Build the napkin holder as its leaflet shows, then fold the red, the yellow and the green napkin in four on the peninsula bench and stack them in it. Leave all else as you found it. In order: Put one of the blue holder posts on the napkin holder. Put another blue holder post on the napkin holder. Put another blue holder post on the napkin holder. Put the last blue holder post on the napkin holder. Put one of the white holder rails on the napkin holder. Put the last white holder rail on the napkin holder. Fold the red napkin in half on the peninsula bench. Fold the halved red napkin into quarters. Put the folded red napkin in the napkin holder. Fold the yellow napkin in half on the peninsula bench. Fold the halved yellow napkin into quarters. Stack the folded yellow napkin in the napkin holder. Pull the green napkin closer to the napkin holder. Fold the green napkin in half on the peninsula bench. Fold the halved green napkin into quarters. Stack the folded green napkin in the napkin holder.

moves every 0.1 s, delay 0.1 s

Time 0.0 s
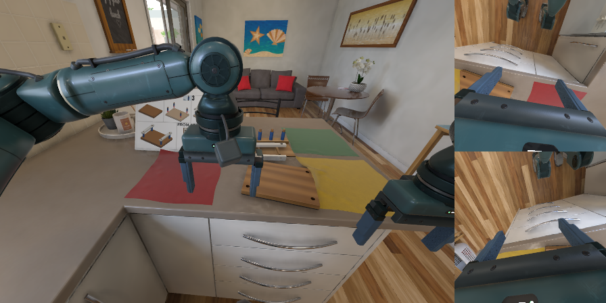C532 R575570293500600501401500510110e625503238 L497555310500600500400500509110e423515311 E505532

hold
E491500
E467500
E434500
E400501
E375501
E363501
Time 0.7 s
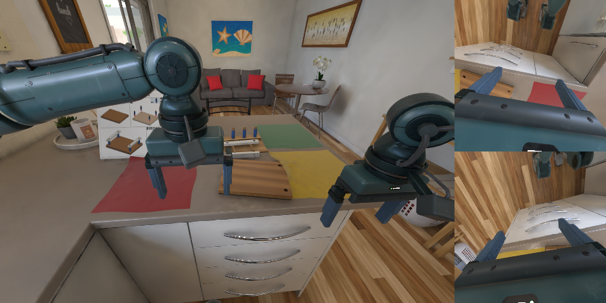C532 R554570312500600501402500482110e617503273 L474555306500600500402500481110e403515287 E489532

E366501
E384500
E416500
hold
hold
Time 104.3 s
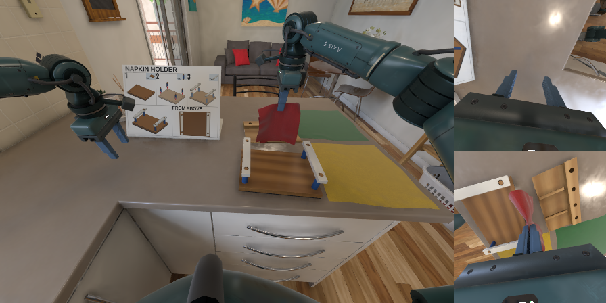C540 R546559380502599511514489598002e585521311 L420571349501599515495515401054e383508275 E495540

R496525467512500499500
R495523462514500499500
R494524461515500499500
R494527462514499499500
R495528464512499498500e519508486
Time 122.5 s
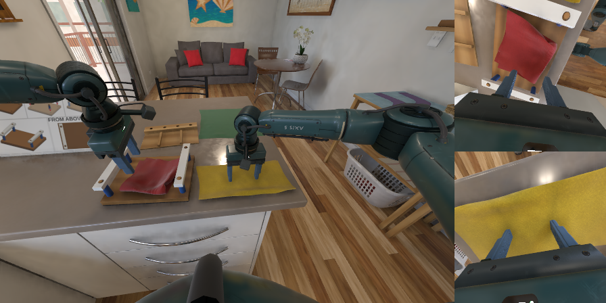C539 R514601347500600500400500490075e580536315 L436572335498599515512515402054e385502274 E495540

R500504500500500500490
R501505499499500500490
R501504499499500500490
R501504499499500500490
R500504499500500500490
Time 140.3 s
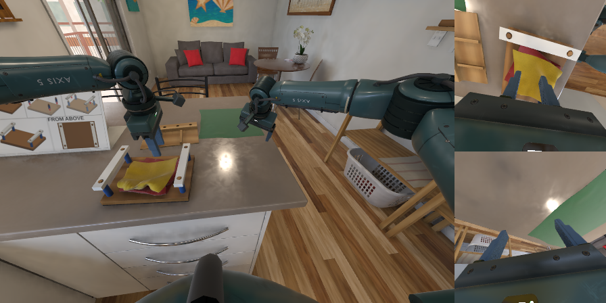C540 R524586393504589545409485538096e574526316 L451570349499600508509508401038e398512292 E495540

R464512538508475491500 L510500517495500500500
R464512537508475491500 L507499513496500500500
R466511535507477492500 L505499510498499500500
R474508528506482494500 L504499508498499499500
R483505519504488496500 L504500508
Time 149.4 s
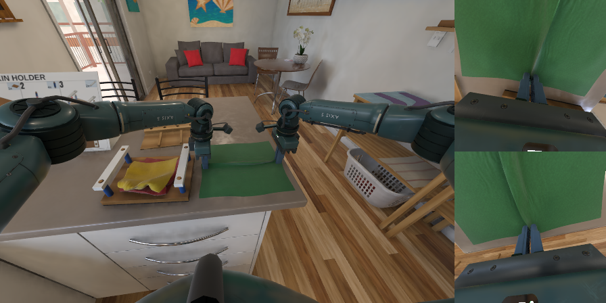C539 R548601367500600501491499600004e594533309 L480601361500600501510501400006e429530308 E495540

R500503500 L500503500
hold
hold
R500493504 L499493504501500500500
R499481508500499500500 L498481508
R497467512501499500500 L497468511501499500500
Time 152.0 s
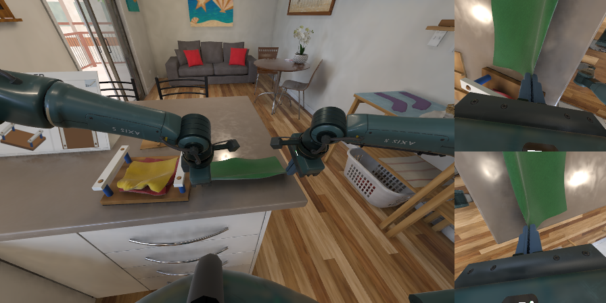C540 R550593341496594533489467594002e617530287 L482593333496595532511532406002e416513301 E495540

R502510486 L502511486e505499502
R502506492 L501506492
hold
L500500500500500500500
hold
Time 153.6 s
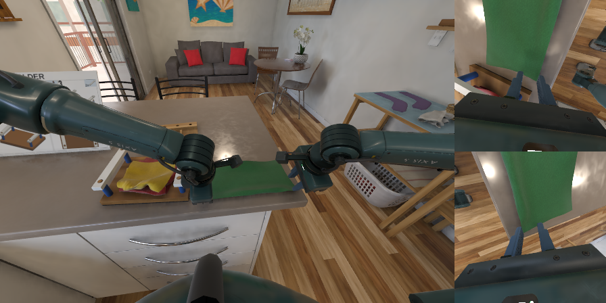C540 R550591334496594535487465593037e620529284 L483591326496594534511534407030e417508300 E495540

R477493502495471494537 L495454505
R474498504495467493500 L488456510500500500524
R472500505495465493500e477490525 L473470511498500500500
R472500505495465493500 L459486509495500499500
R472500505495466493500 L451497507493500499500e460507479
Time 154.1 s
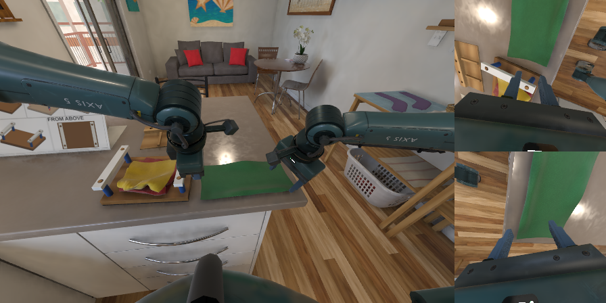C540 R537588335491597522436477573078e609525295 L475571329496595532511533406044e404503291 E495540

R473500505495466494500 L450501506493500499500e463509478
R474500505495465494500 L451501506494500500500
R474500505495465493500 L450501506494499500500
R474500505495466493500 L451501506494499500500
R475500505495468494500 L454501506494500500500
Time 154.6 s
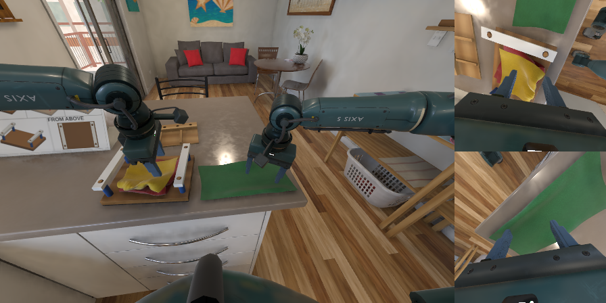C540 R523588338494600507403493522078e593524307 L449571333498598521512521403054e386509279 E495540

R481500504496474495500 L465501504495500500500
R488500503497482496500 L478500503
R494500502499491498500 L489500501499500500500
R498500500500497500500
hold
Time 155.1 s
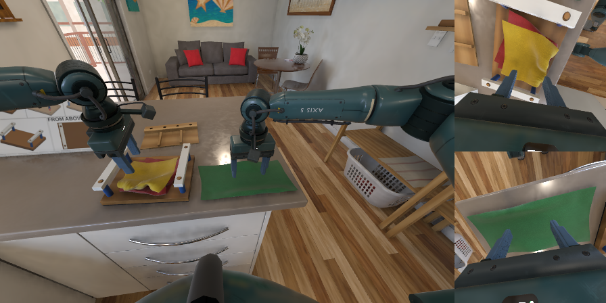C540 R516588340500600500401500488078e585524312 L435571335498599515512515402054e382512275 E495540

hold
hold
R499505508500501500500
R498512515
R498517517500501500500
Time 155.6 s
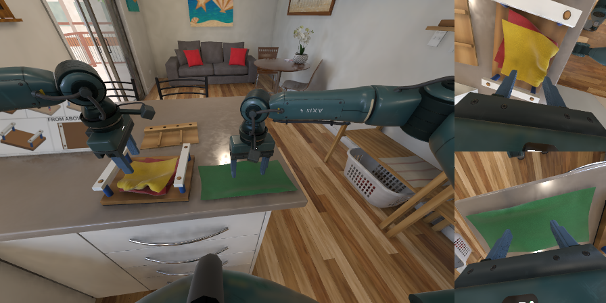C540 R516590342500600500401500489078e583525313 L436571335498599515512515402054e382512275 E495540

R498518514500502500500
R499518508
R499518503
R500516501
R500513500
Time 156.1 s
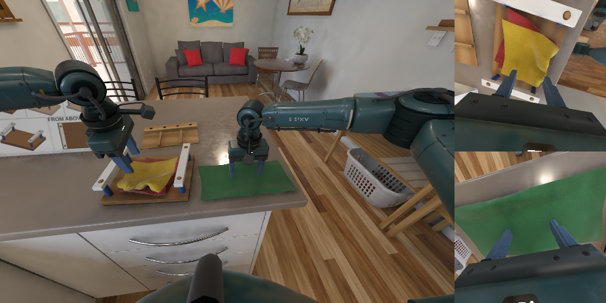C540 R515599347500600500400500490078e581530314 L436571335498599515512515402054e382512275 E495540

R500508500
hold
R500504500500500500497
R500504500500500500496
hold
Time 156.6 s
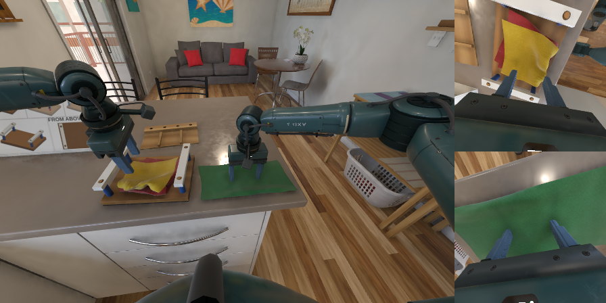C540 R515601347500600501400500490075e580531314 L436571335498599515512515402054e382512275 E495540

R501504499499500500503
hold
hold
R501503500500500500494
R501503500500500500490
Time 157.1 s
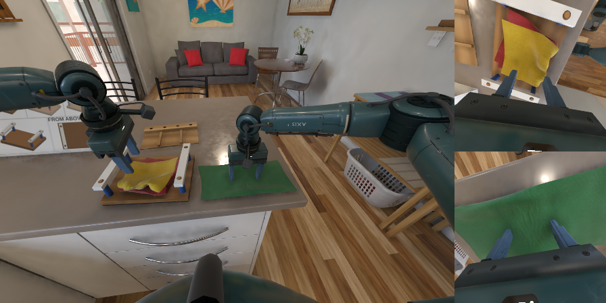C540 R515601347500600500400500490076e580531314 L436571335498599515512515402054e382512275 E495540

R501504500500500500490
R500504499499500500490
R500504499499500500490
R500503499500500500490
R501504500500500500490
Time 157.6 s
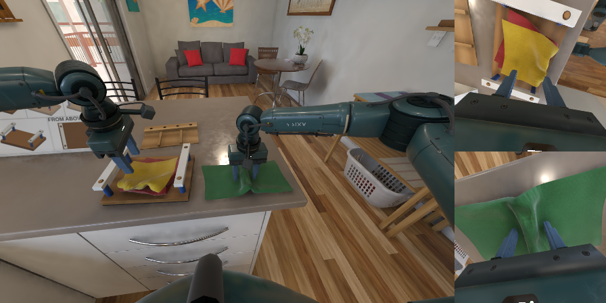C540 R515601347500600500400500490048e580531314 L436571335498599515512515402054e382512275 E495540

R501504500499500500490
R501503499499500500490
R500503499500500500490
R500504500500500500490
R501504500500500500490
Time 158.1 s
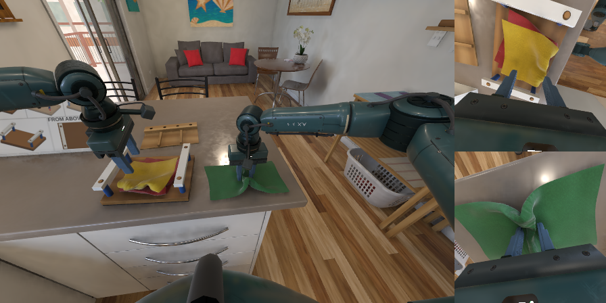C540 R515601347500600501400500490024e580531314 L436571335498599515512515402054e382512275 E495540

R501504499499500500490
R501503499499500500490
hold
R500504500500500500495
R500504500500500500495
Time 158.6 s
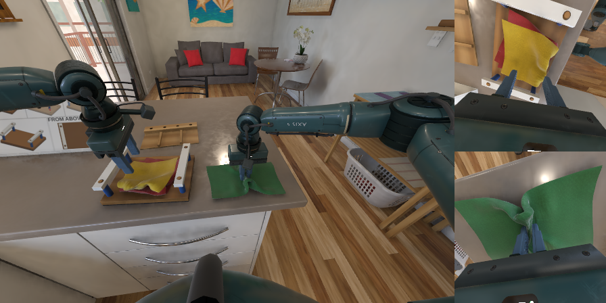C540 R515601347500600500400500490005e581531314 L436571335498599515512515402054e382512275 E495540

R501503499
hold
R501504499
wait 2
R498493501499505499500e495492501
R495480503499511499500
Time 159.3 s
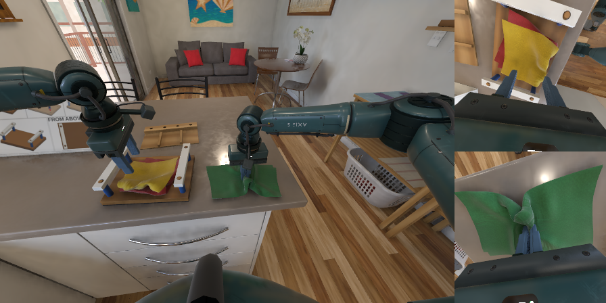C540 R515601347500600500400500491002e580530314 L436571335498599515512515402054e382512275 E495540

R492465505500516500500
R491458506500520500500
R490456507500522500500
R489457508500523500500
R488465508501526500500
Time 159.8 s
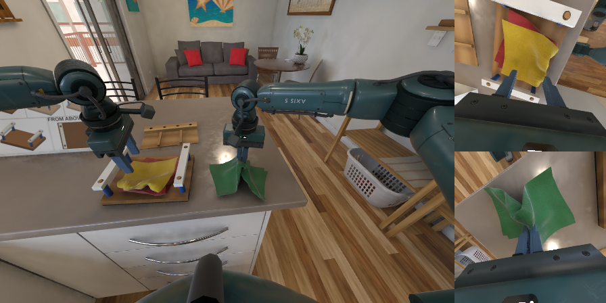C540 R510581350500600500403500524002e575520314 L436571335498599515512515402054e382512275 E495540

R487475508501530501500
R487483508502533501500
R488488508502534502500
R488490508502534502500e488489499
R487492508502534502500 Le502496500
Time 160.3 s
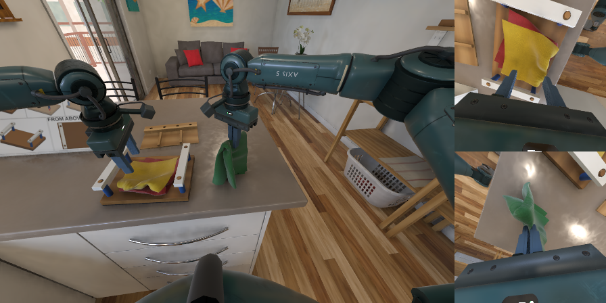C540 R504570354498600503431497573002e569514314 L436571335498599515512515402054e382512275 E495540

R487492508503535501500
R488494507503534502500
R490501503503528502500
R494509496504521502500
R499517483508512501500
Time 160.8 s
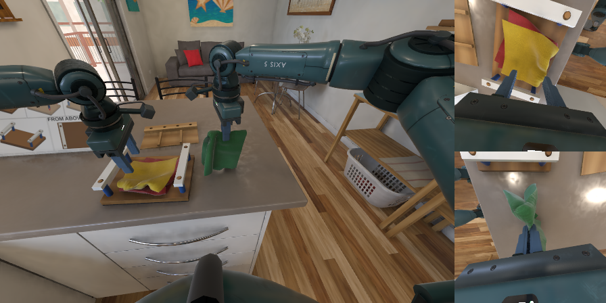C540 R498568357498600509481491598002e564511314 L436571335498599515512515402054e382511275 E495540

R503521472511504502500
R505523464513500502500
R505523462514500502500
R505524462514500502500
R505525463513500502500
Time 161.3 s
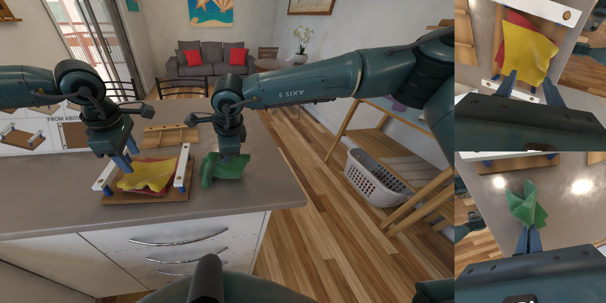C540 R499580341497595531488469594002e573509311 L436571335498599515512515402054e382511275 E495540

R505526464513500502500
R504527465513500502500
R503524469511500502500e483506506
R503520474509501502500
R503516479506501501500
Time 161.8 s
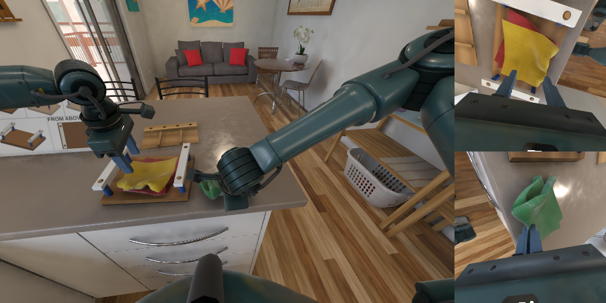C540 R501593324493585552490448585002e567511314 L436571335498599515512515402054e382511275 E495540

R502512484503500500500
R501507492501500500500
hold
R500500500
hold
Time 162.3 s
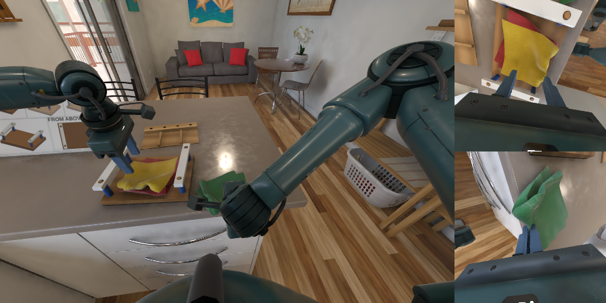C540 R502597318493583556490444582002e564514315 L436572335498599515512515402054e382511275 E495540

R500500500500500500519
R500500500
hold
hold
hold
hold
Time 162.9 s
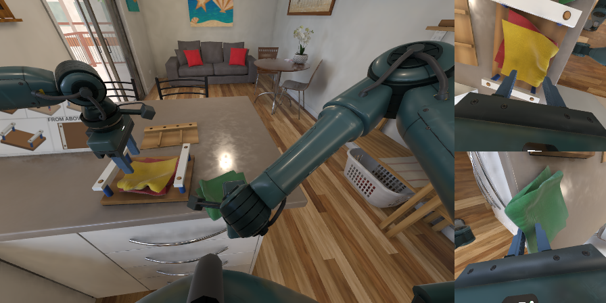C540 R502597318493583556490444582021e564514315 L436571335498599515512515402054e382511275 E495540

R500499498
R501493491
R504486485 L502500500
R516479490496500499500 L512500497501500500500
R527475499492500499500 L524501495503500500500
R536476510489500499500 L538501492506500501500
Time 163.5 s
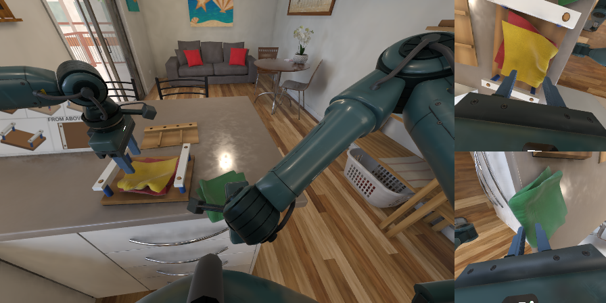C540 R506591314494585553490447584021e574508311 L439572334498599516512516402054e384510277 E495540

R539479517488500498532e563488470 L547501490507500501500
R540481522488500498500e558494468 L551501489507500501500
R540482524489500498500e551501469 L551501489507500501500
R540485527491500499500e542507472 L551501489507500501500
R539489529493500499500 L551501489507500500500
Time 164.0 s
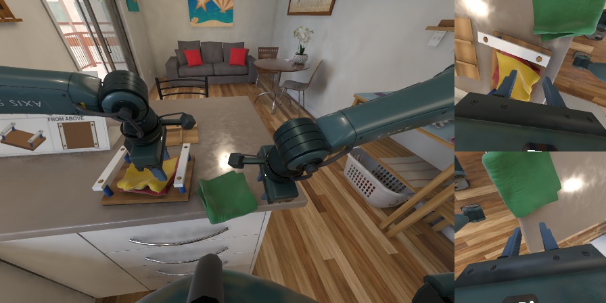C540 R527580323496594534489466593047e602507295 L463572328496596528511529405054e399504288 E495540

R539491530494500498500 L551501489507500500500
R539491531494500498500 L550503488508500500500e548488518
R539491531494500499500 L547510486511500501500
R539491530494500499500 L542518483513500502500
R538492529495499499500 L535526481516500502500
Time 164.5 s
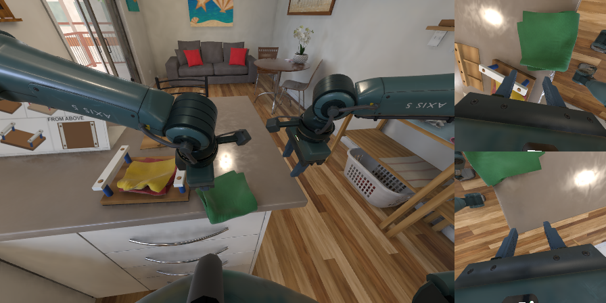C540 R548575339497597522489478597053e613512287 L489575321494590544511544411054e426499298 E495540

R535492528495499499500e503501497 L528532480518501501500
R527494521496500499500 L523535481517501501500
R517495514498500499500 L519534483514500501500
R508499506499500499500 L511528490508499501500
L504520496503500500500
